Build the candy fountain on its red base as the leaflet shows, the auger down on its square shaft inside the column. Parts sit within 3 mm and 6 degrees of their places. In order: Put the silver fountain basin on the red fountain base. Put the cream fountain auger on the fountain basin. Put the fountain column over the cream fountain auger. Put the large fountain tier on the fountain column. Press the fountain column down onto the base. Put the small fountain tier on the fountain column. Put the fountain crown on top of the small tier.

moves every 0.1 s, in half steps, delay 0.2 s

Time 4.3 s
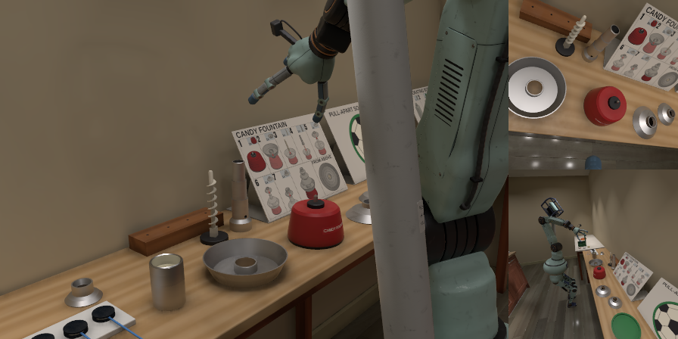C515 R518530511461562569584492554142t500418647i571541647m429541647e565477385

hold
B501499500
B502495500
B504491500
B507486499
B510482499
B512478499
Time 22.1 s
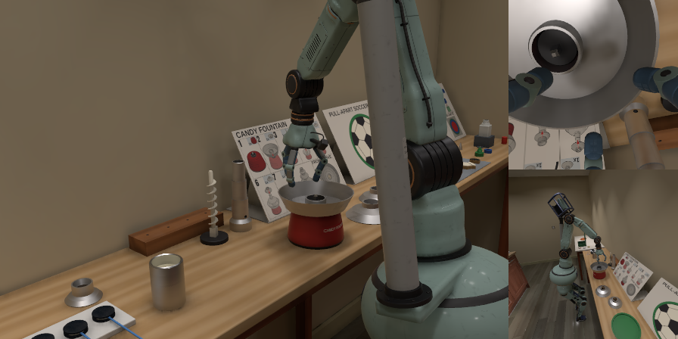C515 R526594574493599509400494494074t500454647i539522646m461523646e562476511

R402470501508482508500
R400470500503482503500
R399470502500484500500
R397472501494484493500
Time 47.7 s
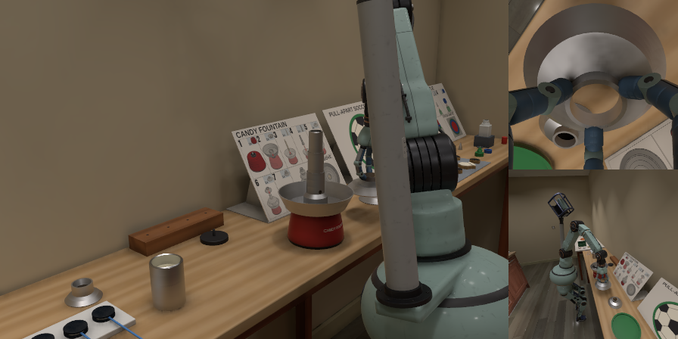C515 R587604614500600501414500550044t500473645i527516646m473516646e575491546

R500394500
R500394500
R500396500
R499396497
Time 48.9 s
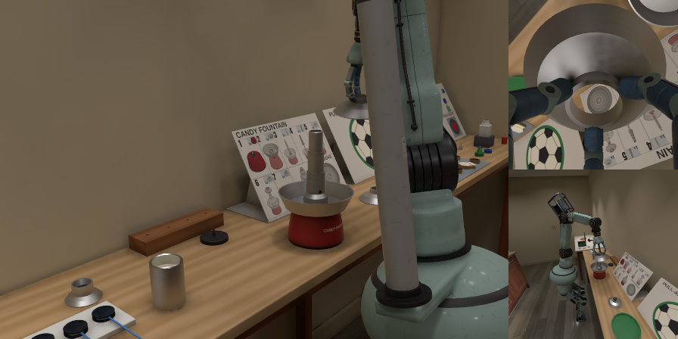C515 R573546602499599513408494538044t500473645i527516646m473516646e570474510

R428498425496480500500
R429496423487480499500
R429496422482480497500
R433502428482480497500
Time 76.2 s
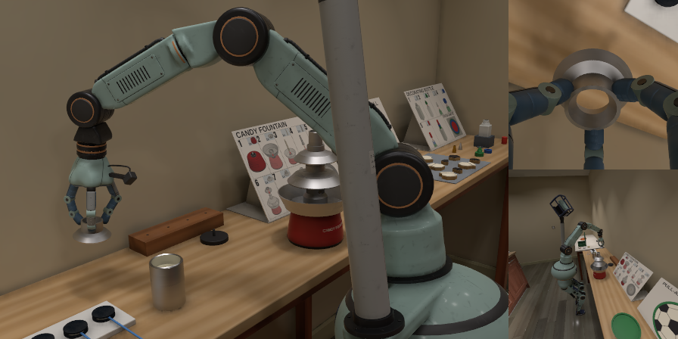C515 R413595507486599504428493431038t500473645i523513645m475515645e500499489

R585468550503524514500
R587466551502524510500
R587466551501524507500
R587466551500524504500
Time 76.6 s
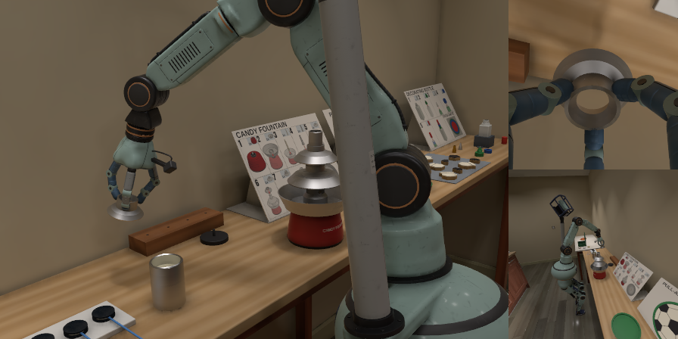C515 R431587518472595510419482443038t500473645i523513645m475515645e520484489

R586468552501524503500
R584468552500524500500i462479472m537475472
R583468551499524497500
R583466551497524497500
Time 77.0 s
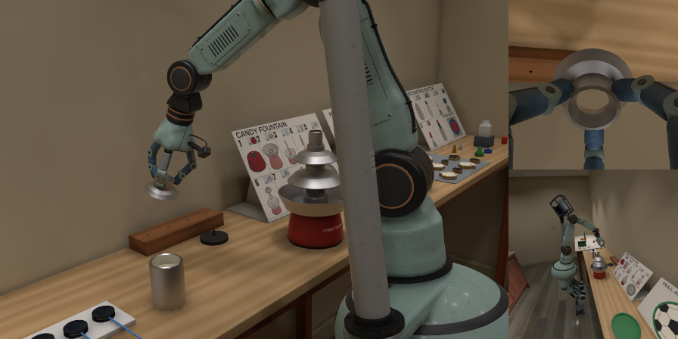C515 R450580530469594516412478459038t500473645i523513645m475515645e537477487

R584466552497522497500
R586466552496524494500
R584468552494524493500
R584468553494524493500
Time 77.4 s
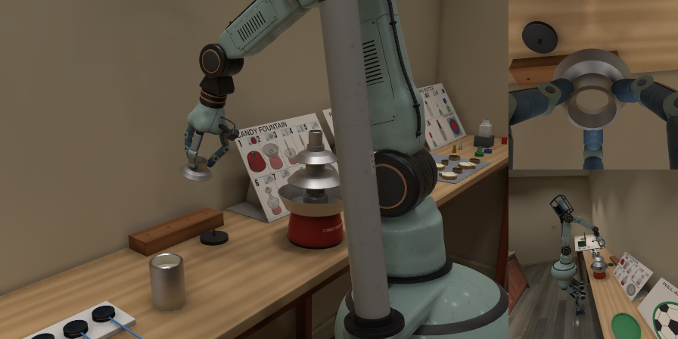C515 R469572542473594520406478476038t500473645i522513645m475515645e547474483

R586466554492524492500
R584466553491524492500
R585466556490524489500
R583466555488522488500
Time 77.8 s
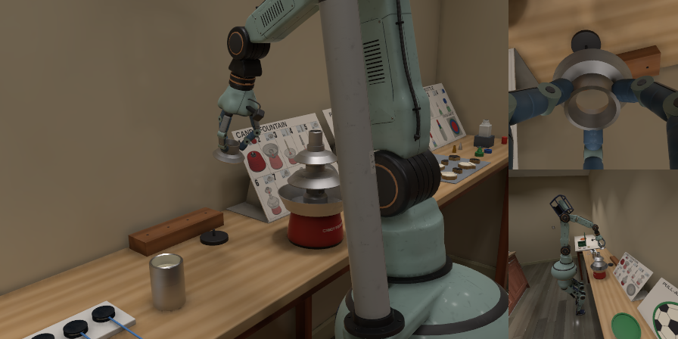C515 R488565554480596519402481494038t500473645i522513645m475515645e552473480

R583466555483522488500
R582468553483524488500
R576472550483522488500
R566474544483518488500
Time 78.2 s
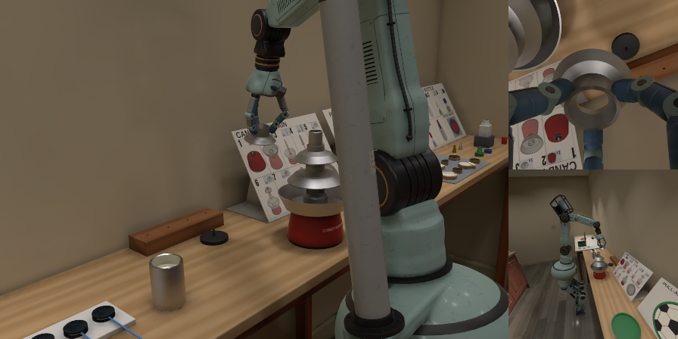C515 R506558565490599512402488513038t500473645i522513645m475514645e551473483

R547482533489514491500
R530488522492508492500i463478473
R514494508
R503498503
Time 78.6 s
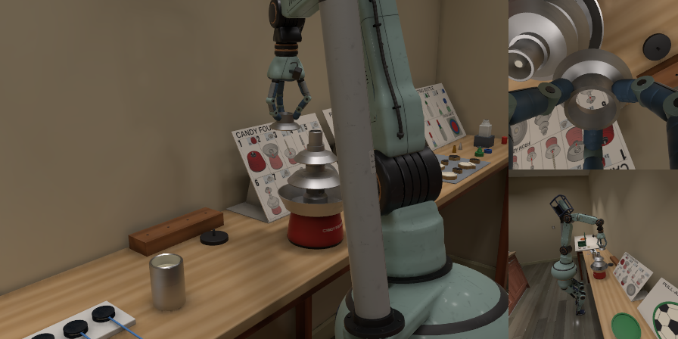C515 R521552575498600502404497528038t500473645i522513645m475514645e549475492

hold
R500500500
R503500499
R516502498
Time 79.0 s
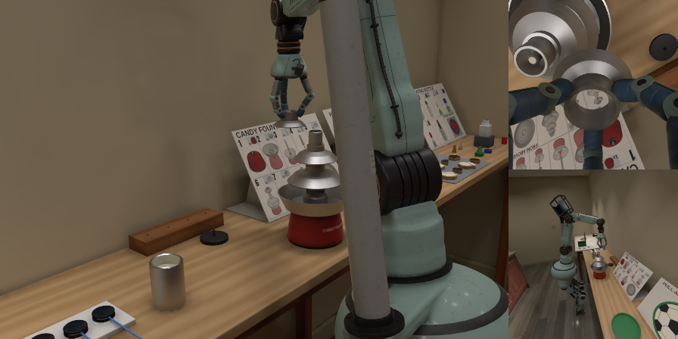C515 R523551576500600500404500529038t500473645i522513645m475514645e548476494

R534504497500502500500
R554506495
R566508494501500498500
R560510493
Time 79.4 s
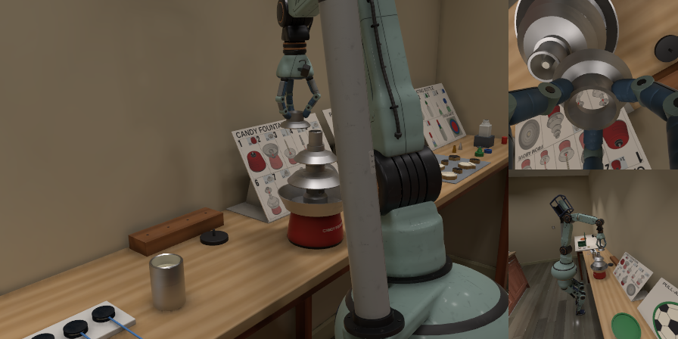C515 R528552575500600500404500530038t500473645i522513645m475514645e549475493

R544514495
R523520497
R507522499
R500524500
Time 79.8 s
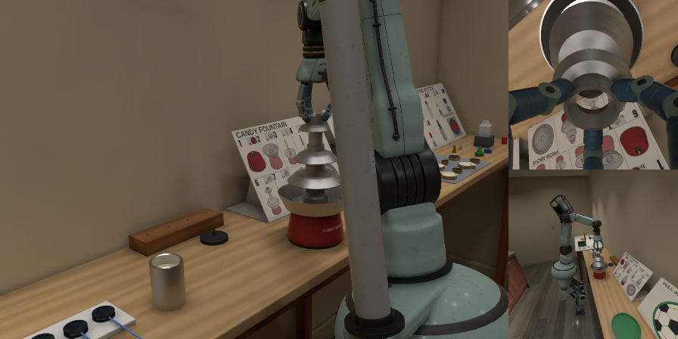C515 R539555574500600500404500529038t500473645i522513645m475514645e551474490

R500524500
R500522500
R500518500
R500510500
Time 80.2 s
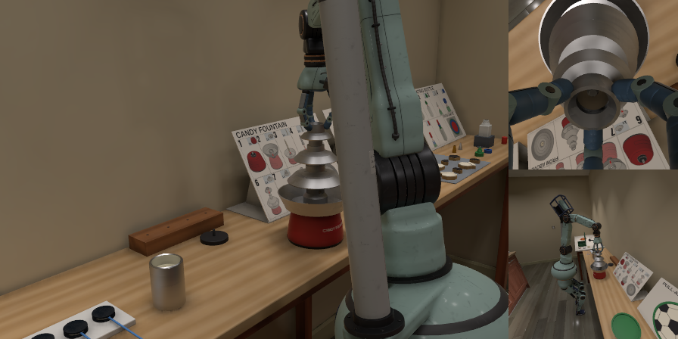C515 R540560574500600500404500529038t500473645i522513645m475514645e551475491

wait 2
Rt500517493i479488490m521486489
R500500500t500501500i499500500m501500500
Rt500498500i502501500m498501500
R500496500t500496500i503502500m497502500
R500482500t500490500i510506500m492504500
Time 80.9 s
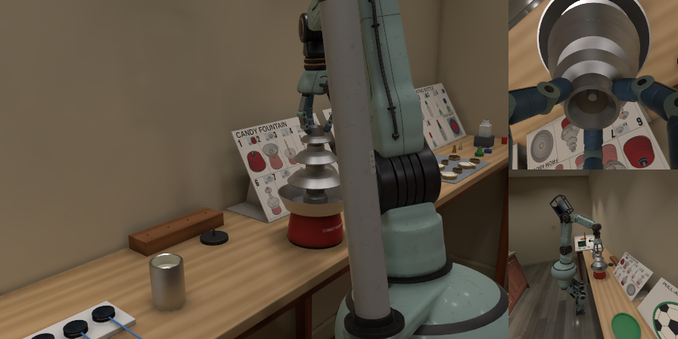C515 R540562574501600501404500529042t500471646i523514646m474515646e551475491

R500462500t500481500i518510500m484509500
R500438496504500502500t500485501i515508501m488507501
R502418490508500501500
R504412480516500503500m498501500
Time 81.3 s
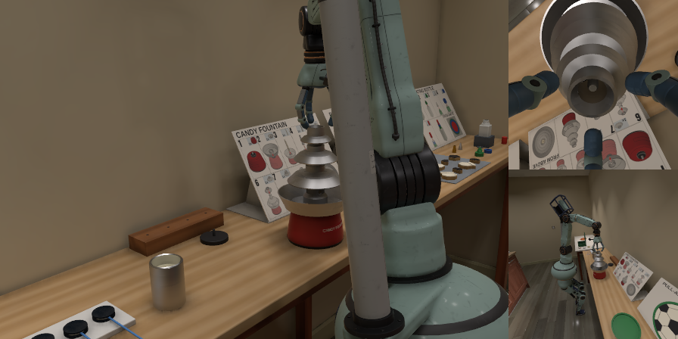C515 R540556574500600501404500529070t500456646i536521646m462522646e551474490

R505418474522500505500
R505438478518500503500
R504462486510500502500
R502484496504500502500
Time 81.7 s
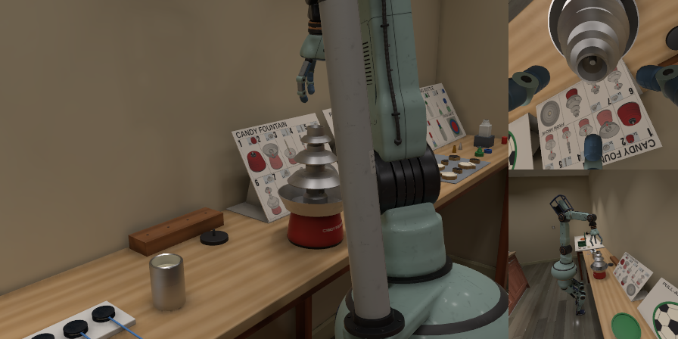C515 R541538570497599514405493529080t500452647i542524647m459524647e553472477

R500496500502500501500
R500500500
hold
hold
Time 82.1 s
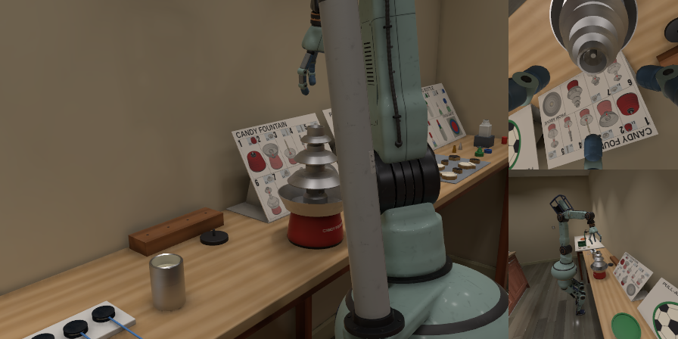C515 R541534569496598517405491529080t500452647i542524647m459524647e554472472

hold
hold
hold
hold
